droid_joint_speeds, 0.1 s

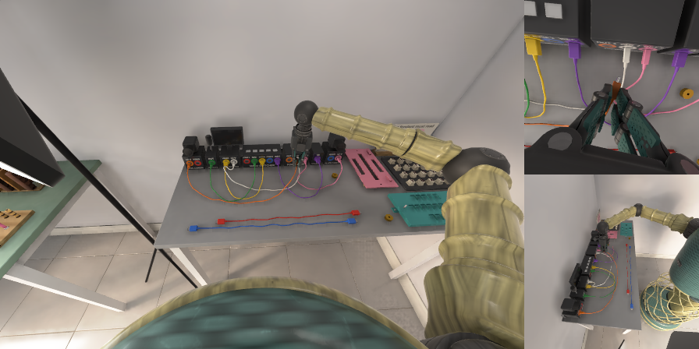R joints 86 47 95 105 -93 -93 69, 742 -193 113, 3 -1 -100, -20 -98 0, 11. Torso joints 592. Base. Camera 132 -5 643, 71 -3 -71, -5 -100 0

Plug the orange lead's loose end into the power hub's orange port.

[0.01, -0.15, -0.08, -0.23, 0.00, 0.08, -0.77, 1.00, -0.012, 0.000, 0.000, 0.00]
